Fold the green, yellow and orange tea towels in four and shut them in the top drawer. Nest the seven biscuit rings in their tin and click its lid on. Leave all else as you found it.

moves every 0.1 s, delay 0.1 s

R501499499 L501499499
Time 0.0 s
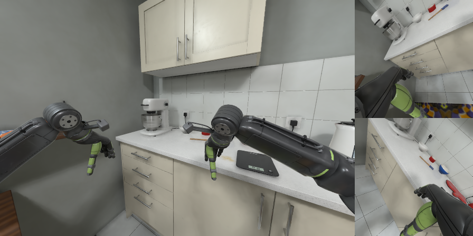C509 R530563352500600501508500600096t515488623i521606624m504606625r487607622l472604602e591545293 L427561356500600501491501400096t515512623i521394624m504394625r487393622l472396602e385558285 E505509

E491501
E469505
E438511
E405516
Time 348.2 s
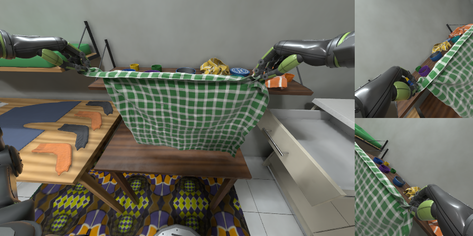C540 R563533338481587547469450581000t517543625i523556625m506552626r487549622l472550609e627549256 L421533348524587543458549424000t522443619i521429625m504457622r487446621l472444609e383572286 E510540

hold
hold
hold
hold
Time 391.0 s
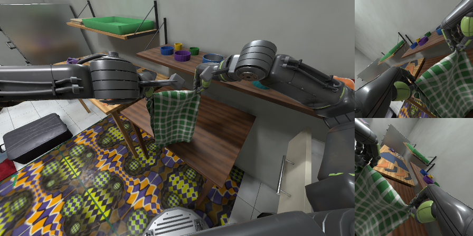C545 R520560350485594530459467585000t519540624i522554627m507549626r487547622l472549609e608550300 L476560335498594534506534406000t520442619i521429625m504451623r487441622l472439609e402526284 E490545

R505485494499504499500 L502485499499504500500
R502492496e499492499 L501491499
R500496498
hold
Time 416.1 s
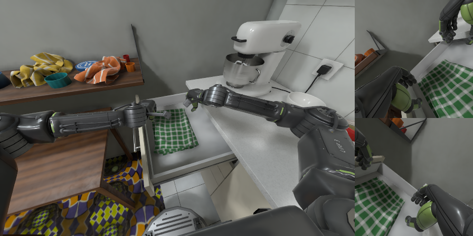C545 R517598371489595529467469589040t515519624i521574625m504575625r487575622l472577609e601566306 L469603357500594534501534406041t515481624i521425626m504425625r487425622l472424610e400555287 E488545

R507479468500497500500 L488475465
R506480470500496500500 L482475468
R506481472499495500500 L479476470e476484477
R505483475499495500500 L480478473e478485477
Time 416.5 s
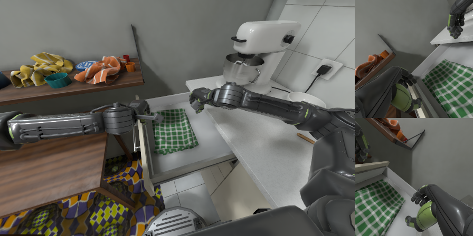C545 R520590358487595529462469587040t515519624i521574625m504575625r487575622l472577609e608562300 L463592343500594534501534406041t515481624i521425626m504425625r487425622l472424609e391549280 E488545

R504485477500496500500 L482480476500500500500e481489478
R503488481500497500500 L485483481e485492481
R503490487499498500500 L489487486e490493486
R502494493 L494493492
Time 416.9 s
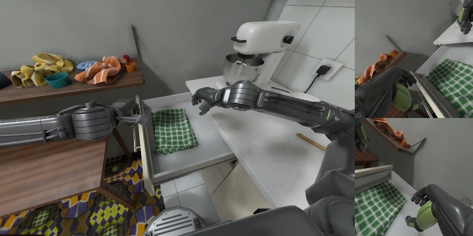C545 R522584350486595528458469585040t515519624i521574625m504575625r487575622l472577609e613559295 L456585334500594535501535406041t515481624i521425626m504425625r487425622l472424609e383545271 E488545

R500498497500499500500
hold
hold
R500499499
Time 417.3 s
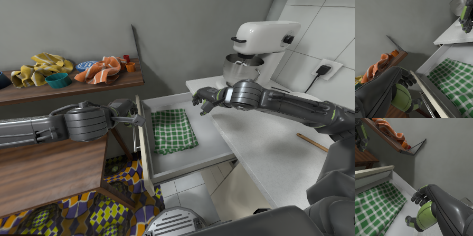C545 R523584348485595527457469585040t515519624i521574625m504575625r487575622l472577609e614558294 L456584333500594534501534406041t515481624i521425626m504425625r487425622l472424609e382544269 E488545

hold
B500502500
B500508501
B500517502
B500526503
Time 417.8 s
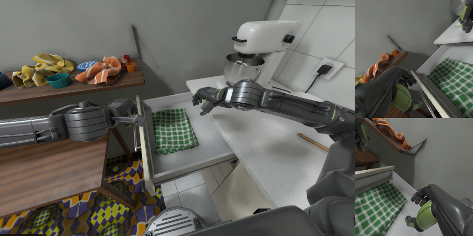C545 R522584348485595527457469585040t515519624i521574625m504575625r487575622l472577609e614558294 L455584333499594534500534406041t515481624i521425626m504425625r487425622l472424609e381544269 E488545

R495498498500500499500 B501534504
B501541505
L499499499 B501548505
B500554506
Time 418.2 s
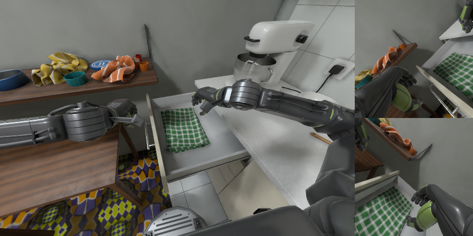C545 R522584348486595527456469585040t515519624i521574625m504575625r487575622l472577609e616558295 L455584333500594534501534406041t515481624i521425626m504425625r487425622l472424609e384544269 E488545

B500559506
B500563507
B501566507
B501567508
